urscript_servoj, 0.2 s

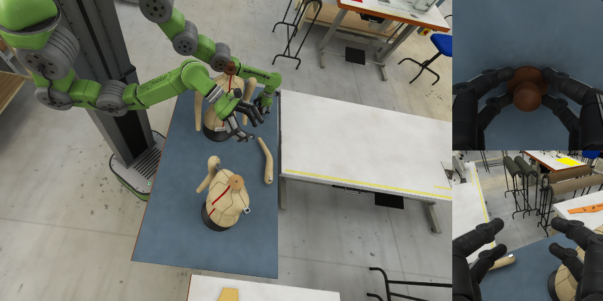R joints -36 -18 91 53 -7 -77 136, 622 64 459, 91 12 -40, 14 -99 1, 55, tips 19 -36 146, 18 36 146, -18 36 146, -18 -36 146. L joints 38 35 17 26 27 -92 140, 504 535 14, 0 0 -100, 87 -49 0, 31, tips 19 23 146, 18 -24 146, -18 -25 146, -18 24 146. Torso joints 777. Base. Camera 723 -366 1049, -18 46 -87, 79 59 15
servoj([-0.6352, -0.3169, 1.5949, 0.9235, -0.1291, -1.3471, 2.3813]) # right
rq_move(143) # right
set_thumb([0.019, -0.036, 0.146]) # right
set_index([0.018, 0.036, 0.146]) # right
set_middle([-0.018, 0.036, 0.146]) # right
set_ring([-0.018, -0.036, 0.146]) # right
servoj([0.6713, 0.6130, 0.2901, 0.4457, 0.4782, -1.6105, 2.4439]) # left
rq_move(193) # left
set_thumb([0.019, 0.023, 0.146]) # left
set_index([0.018, -0.024, 0.146]) # left
set_middle([-0.018, -0.025, 0.146]) # left
set_ring([-0.018, 0.024, 0.146]) # left
set_torso([0.777])
set_base([0.000, 0.000, 0.0000])

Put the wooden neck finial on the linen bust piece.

servoj([-0.6227, -0.3306, 1.5994, 0.9348, -0.1054, -1.3352, 2.3525]) # right
rq_move(118) # right
set_thumb([0.019, -0.045, 0.146]) # right
set_index([0.018, 0.045, 0.146]) # right
set_middle([-0.018, 0.045, 0.146]) # right
set_ring([-0.018, -0.044, 0.146]) # right
servoj([0.6720, 0.5609, 0.3599, 0.4742, 0.5034, -1.6668, 2.4668]) # left
rq_move(233) # left
set_thumb([0.018, -0.011, 0.128]) # left
set_index([0.018, 0.022, 0.118]) # left
set_middle([-0.018, 0.022, 0.117]) # left
set_ring([-0.018, -0.022, 0.118]) # left
set_base([0.000, 0.000, -0.0001])
